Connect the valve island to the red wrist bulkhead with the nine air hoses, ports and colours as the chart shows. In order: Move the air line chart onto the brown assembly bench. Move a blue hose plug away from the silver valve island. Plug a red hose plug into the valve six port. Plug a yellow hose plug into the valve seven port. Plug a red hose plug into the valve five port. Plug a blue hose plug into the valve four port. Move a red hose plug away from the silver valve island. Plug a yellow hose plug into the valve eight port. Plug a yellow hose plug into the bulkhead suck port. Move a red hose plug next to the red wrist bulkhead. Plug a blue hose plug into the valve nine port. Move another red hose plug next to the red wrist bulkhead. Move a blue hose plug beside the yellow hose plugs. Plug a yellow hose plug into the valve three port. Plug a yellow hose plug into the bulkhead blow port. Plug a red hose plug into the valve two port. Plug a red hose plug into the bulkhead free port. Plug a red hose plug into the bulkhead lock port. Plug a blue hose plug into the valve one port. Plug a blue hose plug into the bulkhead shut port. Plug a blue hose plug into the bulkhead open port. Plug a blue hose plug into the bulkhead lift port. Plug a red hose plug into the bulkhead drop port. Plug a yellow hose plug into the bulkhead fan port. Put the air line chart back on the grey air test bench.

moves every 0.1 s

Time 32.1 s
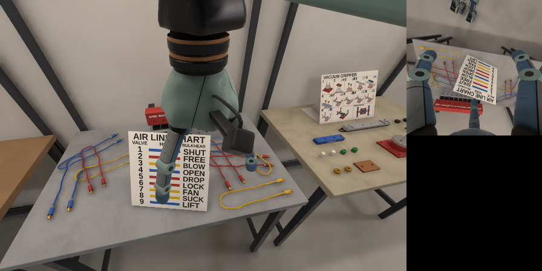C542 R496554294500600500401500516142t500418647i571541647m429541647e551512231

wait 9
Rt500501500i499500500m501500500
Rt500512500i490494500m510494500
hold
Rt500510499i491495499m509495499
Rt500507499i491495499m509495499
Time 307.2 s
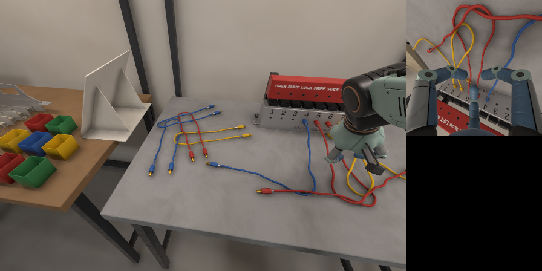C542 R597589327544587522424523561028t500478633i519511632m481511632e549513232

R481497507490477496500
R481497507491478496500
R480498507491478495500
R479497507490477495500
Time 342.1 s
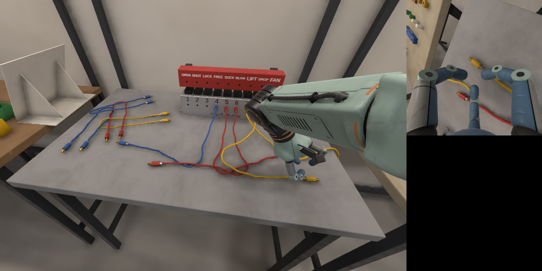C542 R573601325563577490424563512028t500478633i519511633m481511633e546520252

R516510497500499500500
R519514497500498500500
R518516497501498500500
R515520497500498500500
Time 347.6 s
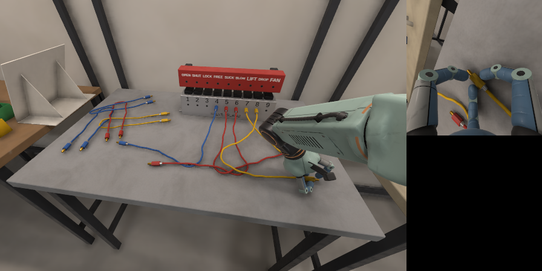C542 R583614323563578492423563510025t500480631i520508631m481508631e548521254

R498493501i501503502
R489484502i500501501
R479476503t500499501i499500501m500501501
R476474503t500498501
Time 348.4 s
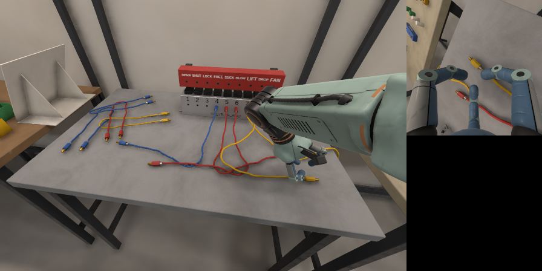C542 R572601325563577492423563510028t500478632i519510632m480510633e547519251

hold
hold
R507505500
R515510499
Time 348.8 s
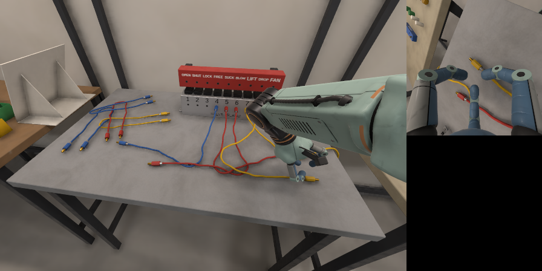C542 R574602325563577492423563510028t500478632i519511633m481511633e547520251

R519514498500501500500
R518517498
R514520499500501500500
R510522498
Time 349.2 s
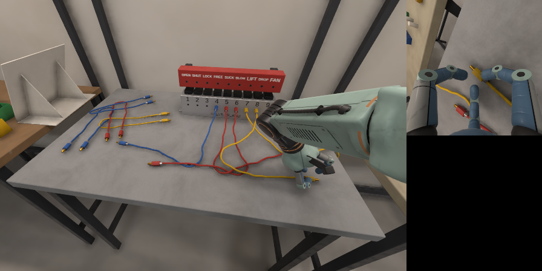C542 R581609324563577491423563511028t500478632i519511633m481511633e548521253

R505517499
R502510500
hold
hold
Ri500501501
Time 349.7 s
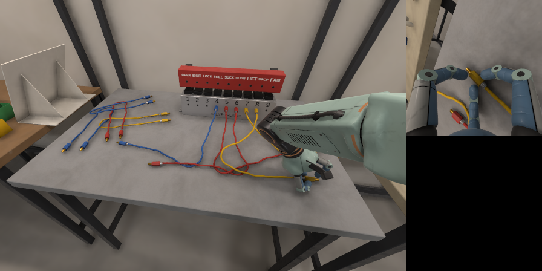C542 R582614324562578491423563511027t500478632i519510632m481510632e548521255

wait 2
R500502500t500505500i496499500m504498500
R499502501
R499503501i495499500
R500505500t500499500i499501500m501501500
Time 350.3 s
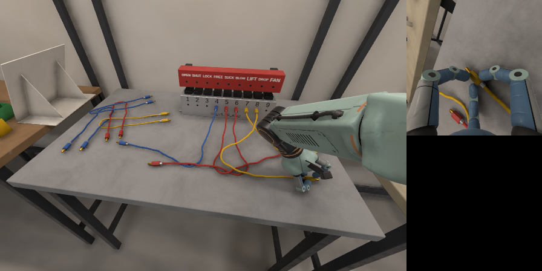C542 R582614324562578491423563511019t500483632i516508632m484508632e548522255

Rt500503498i494498497m506498497
Rt500509495i487495492m513495492
R501501500t500514491i481492486m519492486
R501497500t500510494i484493489m516493489
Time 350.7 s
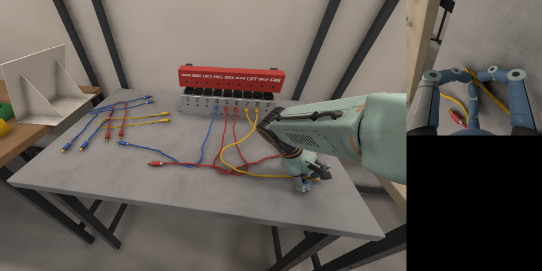C542 R582614324562578491423563511013t500488628i514506631m486505631e548522255

R501493500t500505498i485494489m516494489
R500489500t500499503i487495490m514496490
R500487500t500496505i488497491m512498491
R500486500t500495506i489498493m511499493
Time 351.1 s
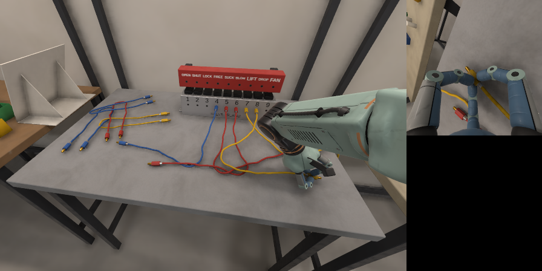C542 R582610324563577491423563511010t500490627i514505631m486504631e548521253

R500490500t500495505i491499494m510500494
Ri492500495m509501495
Rm508502495
Rt500499500i493501496m507502496
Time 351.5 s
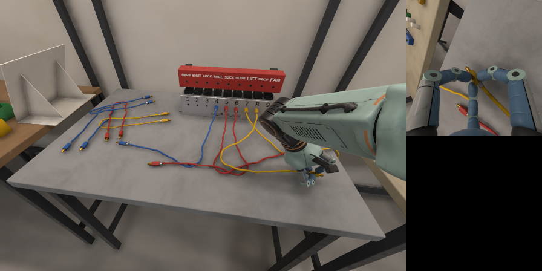C542 R582608324563577491423563511014t500486632i515506631m486505631e548520252

Rt500501499i495500498m504500498
hold
Rt500502498i494498496m506498496
R498499501500499500500t500503498i492497495m508497495
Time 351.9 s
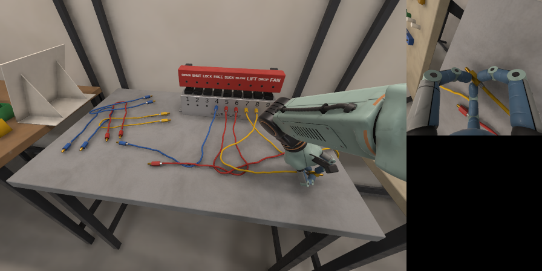C542 R582608324563577491423563511014t500486631i514506631m486506632e548520252

R493491503500495500500t500506496i487494491m513494491
R486481505500489500500t500507495i485494489m515494489
R477474510500483499500t500506496
R471470515500478498500t500504498
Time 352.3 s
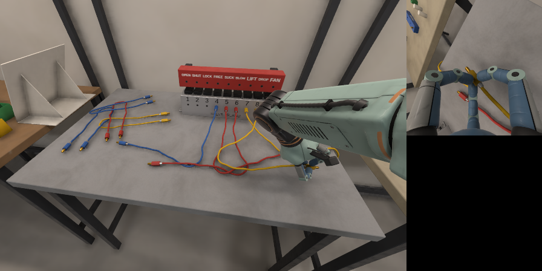C542 R576600327564577501423564498011t500490627i514506631m486505631e547518248

R469470518501475498500t500502500
R469472520501475499500t500501501
R471475521501476498500i485495489m515495489
R471476523501475498500t500501501m515496489
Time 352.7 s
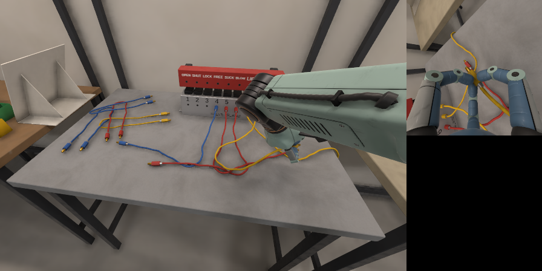C542 R562588336561575525431566471011t500490627i514506631m486505631e547516241

R471477524502475498500
R472479524502475498500t500500502
R471480527502475498500
R471480529503475498500m516496489
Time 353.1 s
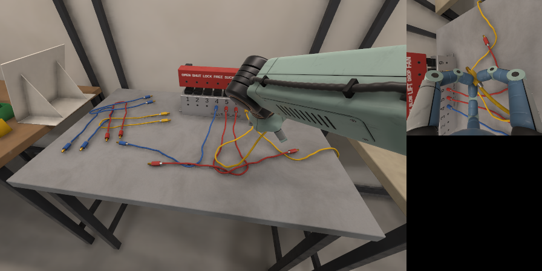C542 R549578348550572548449569449011t500490628i514506631m486505631e547515239

R471480531503475499500i485496489
R471480534504475499500m515497489
R472481536505475499500
R472482539505475499500t500500501i485497490
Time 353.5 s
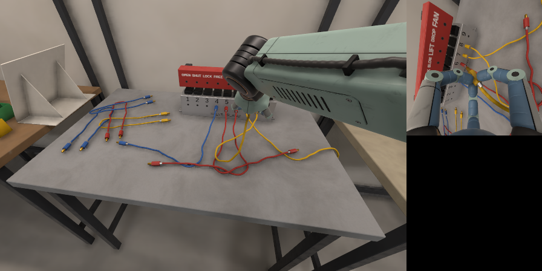C542 R536570364530569566473573437011t500489628i514505631m486505631e547516241

R473483542505479499500
R474485546505484499500t500500502
R476492549506491500500
R480501547506496500500m515498489
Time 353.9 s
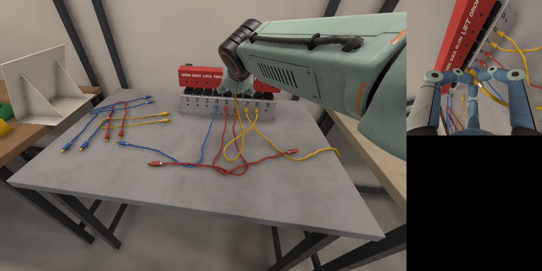C542 R524563384514564576489577437012t500489629i514506631m486506631e542521254

R488518537505498500500i485498490m514498490
R496531526i486498490
R501530516502500500500t500499501i486498491m513498491
R501522508i487499491
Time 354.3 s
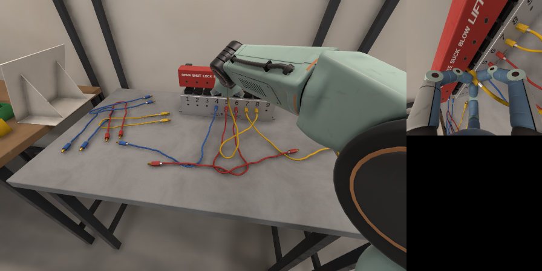C542 R521573396513560579491580441012t500488630i515506631m486506631e539527264

R501512503
R501504501
Ri486499491
Rt500501500
Rm513497490
